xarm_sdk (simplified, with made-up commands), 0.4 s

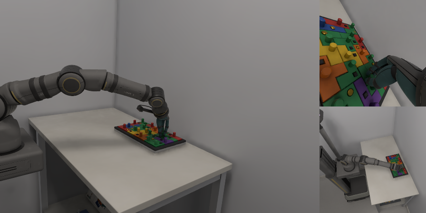R 649 -188 42, 0 2 -100, 92 38 1, 6, tips 13 29 104, 21 46 105, 5 48 105. Base. Camera -58 -972 435, 64 73 -25, 76 -64 7
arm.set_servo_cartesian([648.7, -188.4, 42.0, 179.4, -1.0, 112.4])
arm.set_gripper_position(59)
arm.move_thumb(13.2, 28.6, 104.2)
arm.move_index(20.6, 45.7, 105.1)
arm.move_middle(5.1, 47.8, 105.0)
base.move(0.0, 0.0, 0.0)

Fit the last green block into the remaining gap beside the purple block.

arm.set_servo_cartesian([648.8, -188.3, 40.3, 179.4, -1.0, 112.4])
arm.set_gripper_position(118)
arm.move_thumb(13.2, 25.1, 104.6)
arm.move_index(20.7, 49.0, 105.5)
arm.move_middle(5.1, 51.2, 105.4)
